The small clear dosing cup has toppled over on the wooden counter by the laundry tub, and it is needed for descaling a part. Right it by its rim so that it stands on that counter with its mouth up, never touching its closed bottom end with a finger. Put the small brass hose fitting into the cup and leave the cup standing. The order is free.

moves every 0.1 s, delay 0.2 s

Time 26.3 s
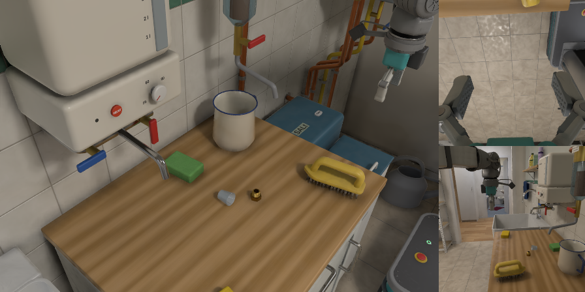C540 R584603416500600500565500576070e609555423

hold
R495500499501499503500
R486499498504499506496
R477498496507498510500
R469497495508497514495
R466494495509496516500
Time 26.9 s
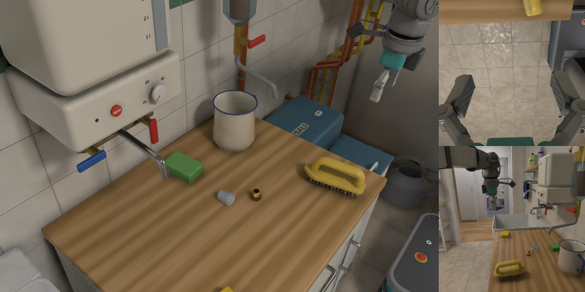C540 R580603416494600504564501577066e608555421

R464491495511496517497
R463488494511496517500
R462486493511496517497
R462484494512497517500
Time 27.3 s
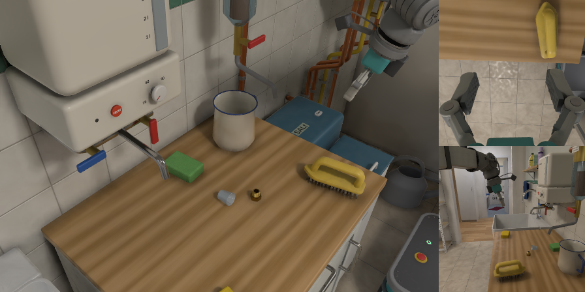C540 R565600413470594518559503581061e605555414

R463482494512497517497
R466480494512497516500
R469479495511497515500
R473482496509498512500
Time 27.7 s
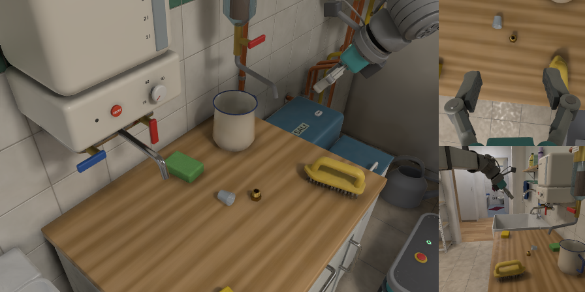C540 R548593411447579531553502584055e599555405

R479485496507498509500
R487490497504499506500
hold
hold
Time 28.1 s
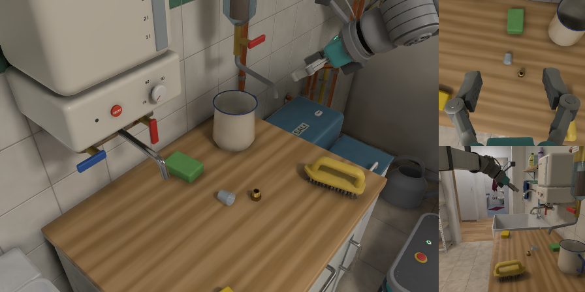C540 R537586409434565539551500586055e594555400

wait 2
R500500500
R500503500e500503500
R500507500e500508500
R500511500e501512500
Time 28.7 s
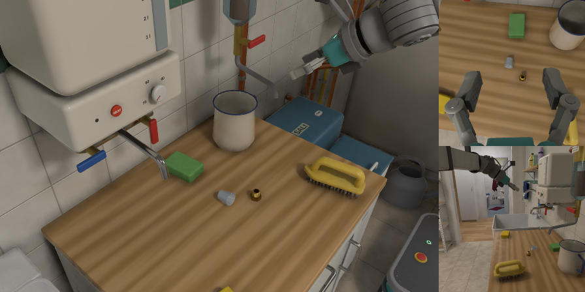C540 R537586409434564539551500586055e593555399

R500514500e501515500
R500518501e500518501
R500521500e500520501
R500524500e499521501
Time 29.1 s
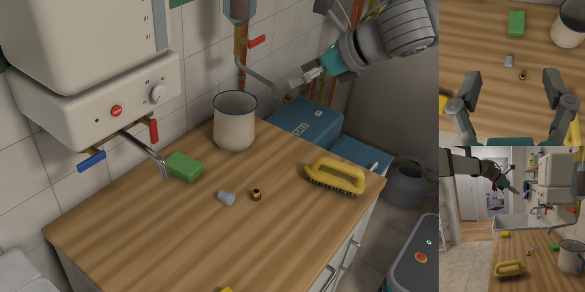C540 R537591409434564539551500586055e593559399

R500527500e499522501
R500527500e499522501
R500526500e499522500
R500524500e500522500
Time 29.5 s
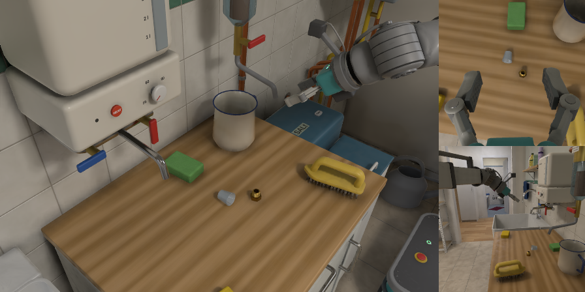C540 R537602409434565539551500586055e593569400

R500525500e500522500
R500525500e500522500
R500526500e500522500
R501526500e500522500
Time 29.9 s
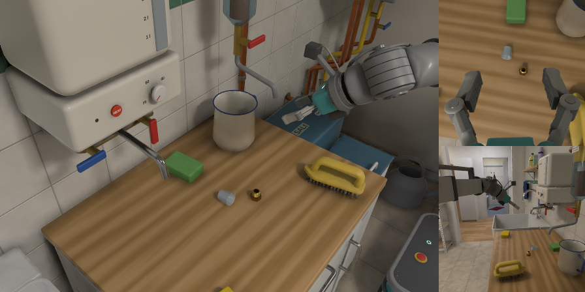C540 R537612409435565538551500586056e593579400

R501526500e500522500
R500525500e500522500
R500524500e500522500
R500524500e500522500
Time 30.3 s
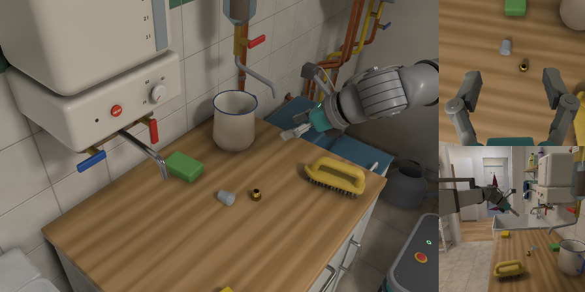C540 R537622409435565538551500586056e593589400

R500525500e500522500
R500525500e499522500
R500526500e500522500
R500526500e500522500
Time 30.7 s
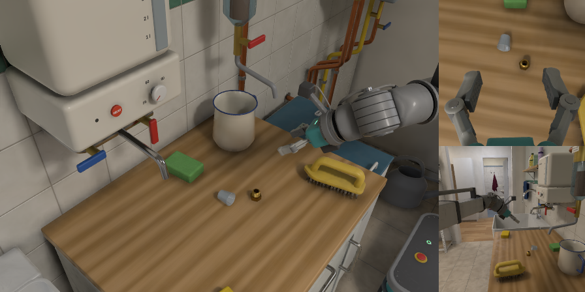C540 R537630409434565538551500586056e593599400

R500525500e500522500
R500525500e500522500
R500525500e500522500
R500524500e500522500
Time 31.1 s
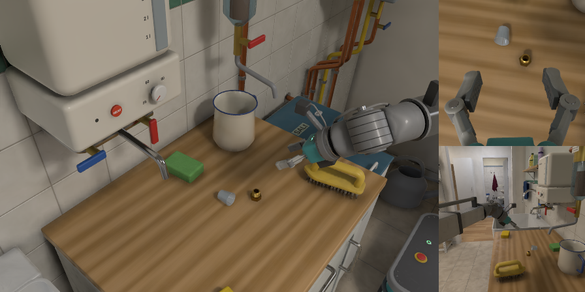C540 R537642409435565538551500586056e593609400

R500525500e500522500
R500525500e500522500
R500525500e500522500
R500524500e500522500
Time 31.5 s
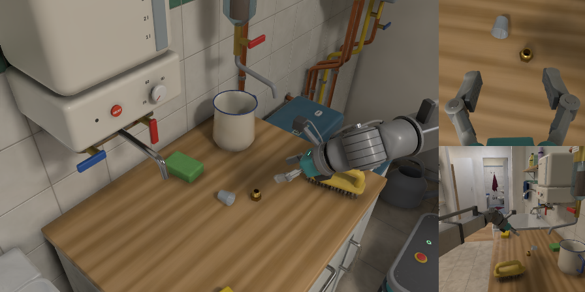C540 R537650409434565538551500586056e593619400

R500524500e500522500
R500525500e500522500
R500526500e500522500
R500524500e500522500
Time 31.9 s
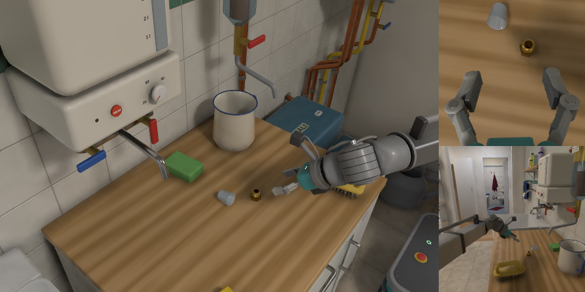C540 R537662409434565539551500586056e593629400

R500521500e502522500
R501518500e503521499
R501513500501500501500e502515500
R500508500e501509500
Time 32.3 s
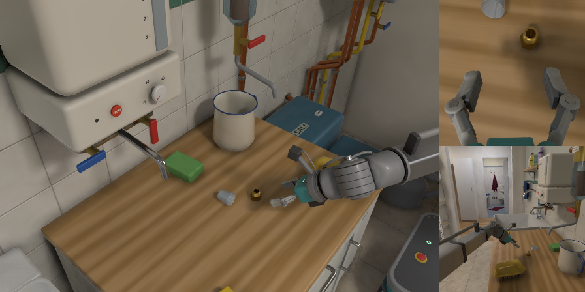C540 R537670409434564539551500586056e593639399

R500504500e500505500
hold
hold
R497503512499494498500
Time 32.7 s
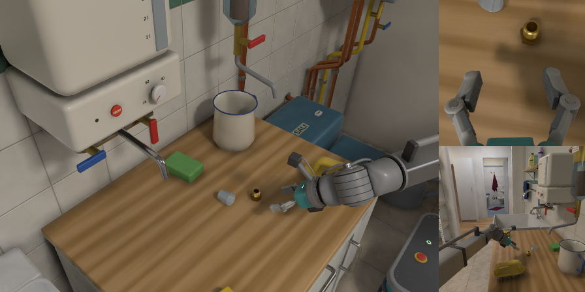C540 R537674409433563539551500586056e593643399

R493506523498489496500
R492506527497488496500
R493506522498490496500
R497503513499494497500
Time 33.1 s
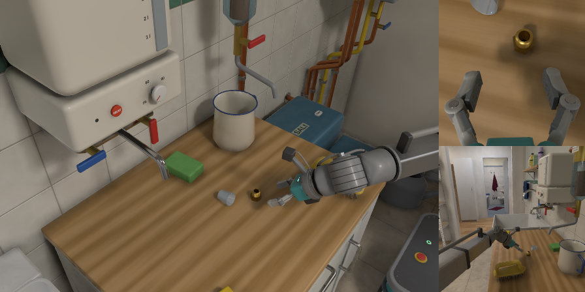C540 R535676416432567531542500591055e593643406

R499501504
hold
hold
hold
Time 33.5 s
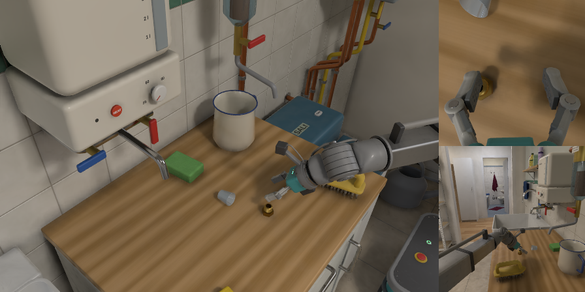C540 R534677420432569525534500594055e592643415

R505500494500494500500
R510500488500488500500
R515499484500484500500
R515500483500482500500
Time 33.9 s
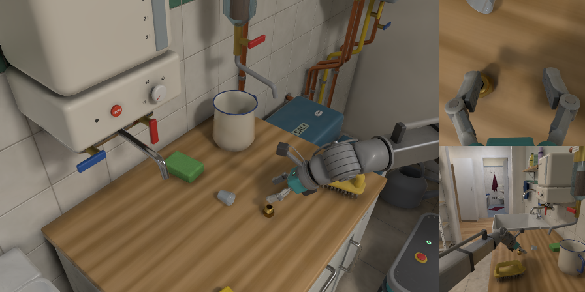C540 R535677418431569521529500596056e593643415

R513500485500484500500
R510499488500487500500
R506500493
R502500498500498500500
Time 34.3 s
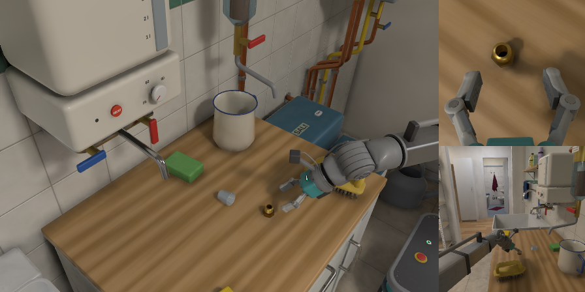C540 R541677411428569504505500600055e600643417

hold
hold
R492502500499500498490
R484505499499500495486
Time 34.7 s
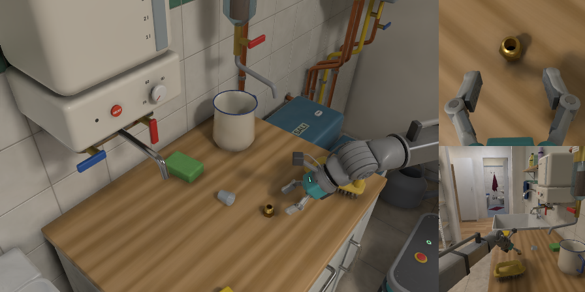C540 R542677410428569501501500600055e602643417

R481508499500500493500
R484509499500500492500
R488508500500500492500
R493507500500500493500
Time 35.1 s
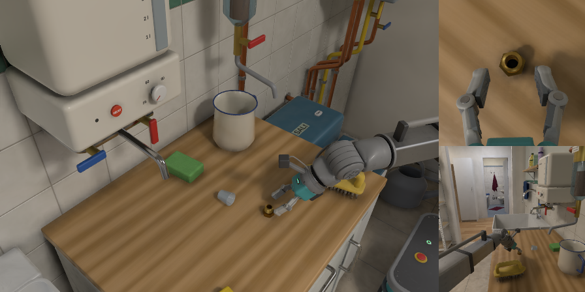C540 R536680410433574500501500600041e594643417

R497504500
hold
hold
R501500500500500500473
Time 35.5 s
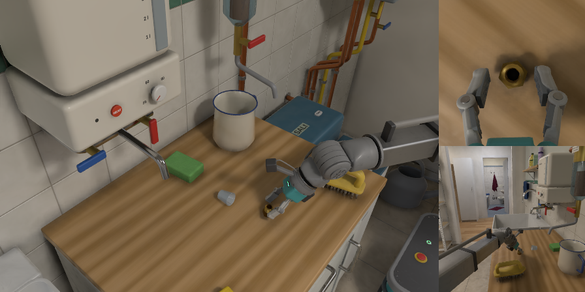C540 R533682410439580500501500600042e587643417

R500500500
hold
hold
hold
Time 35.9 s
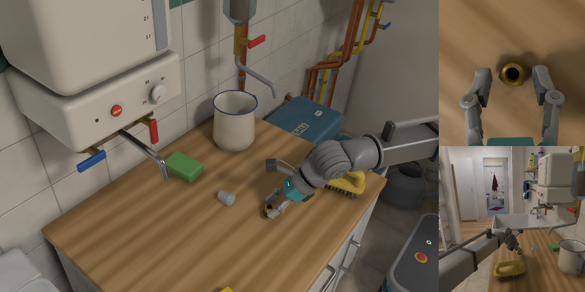C540 R533682410440580500501501600035e587643417

hold
hold
R500500500500500500491
R500499500500500501500
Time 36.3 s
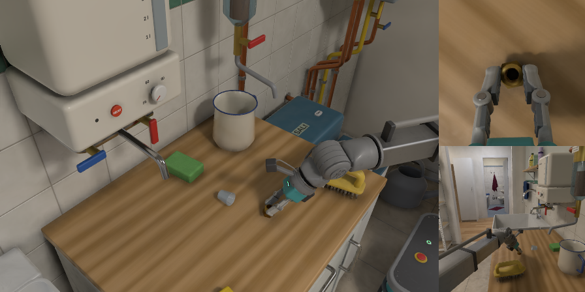C540 R533682410440580500501500600020e587643417

R501495500500500505500
R502490500501500509500
R501488499508496510500
R499489498517491509500
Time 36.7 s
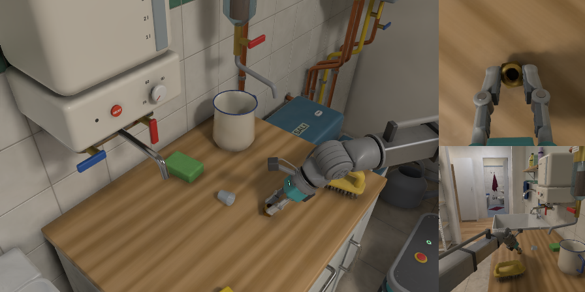C540 R533681410436577500501500600019e589643417

R497492496524487505500
R495495495528486501500
R494497495530486497500
R494498495530486495500
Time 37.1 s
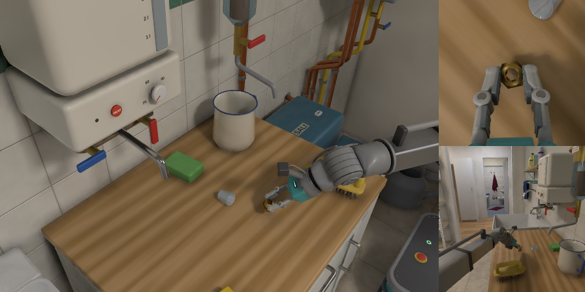C540 R533677409428568510487472595019e592643413

R495498495530486493500
R494499495530486491500
R494499494529486489500
R494499494528486488500
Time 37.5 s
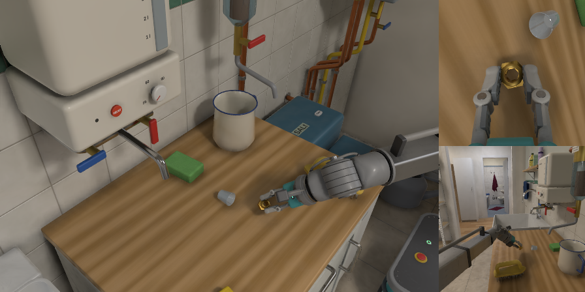C540 R530676407430567526464436568019e589643404

R494499494527486487500
R494499493527486485500
R494499493526487483500
R493500494525487482500
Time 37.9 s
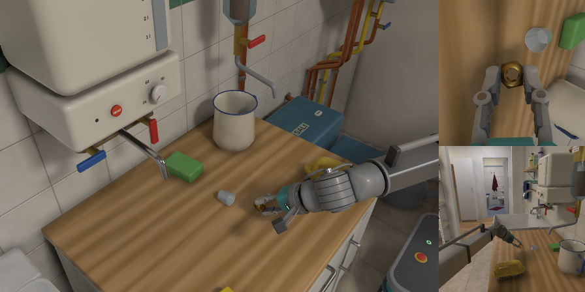C540 R527676404436566540439425527019e583643395

R493500494524486481500
R493500493523486479500
R493500492522486478500
R493500493520487478500
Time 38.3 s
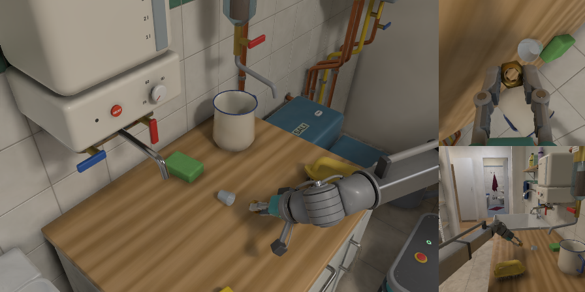C540 R524676401446566552419443487019e575643387

R494500494518488478500
R495500494515489480500
R495500495511491483500
R496499497508493487500
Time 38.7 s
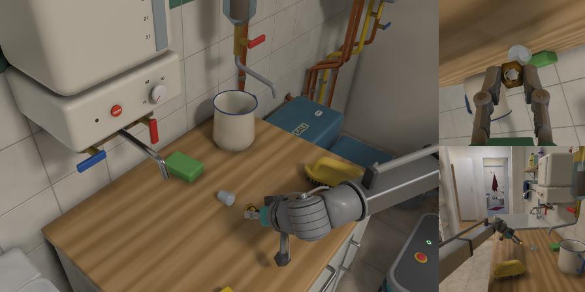C540 R521676398457566562411481459019e566643379

R498499498504496493500
hold
R501500500500500500500
hold
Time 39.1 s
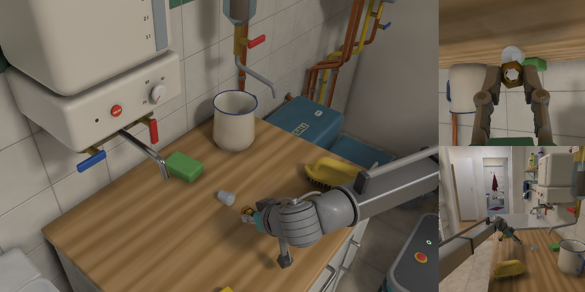C540 R520676397463566565413500450019e562643376

hold
R500505500e500506500
R500513500e500514500
R499519500e500519500
R500519500e500520500
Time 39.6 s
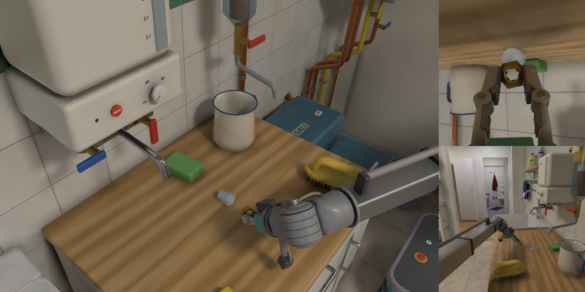C540 R520677397463566565413500451019e562644376

R500515500e500515500
hold
hold
hold
